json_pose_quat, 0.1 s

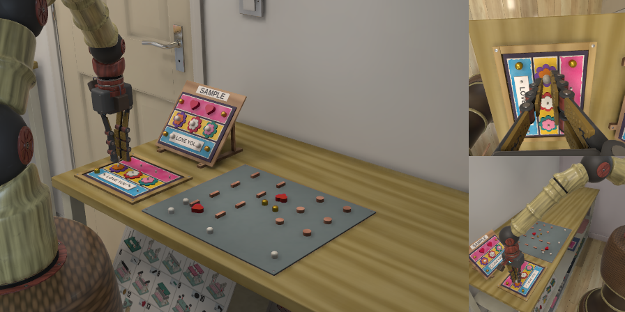R 311 665 47, 0 0 -100, 89 45 0, 13. Base. Camera 83 -966 716, 29 87 -39, 95 -32 -3
{"arm": {"position": [0.311, 0.665, 0.047], "rotation": [0.000, -0.526, -0.850, -0.002], "gripper": 0.013}, "base": [0.000, 0.000, 0.000]}

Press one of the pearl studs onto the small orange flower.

{"arm": {"position": [0.310, 0.664, 0.045], "gripper": 0.000}}
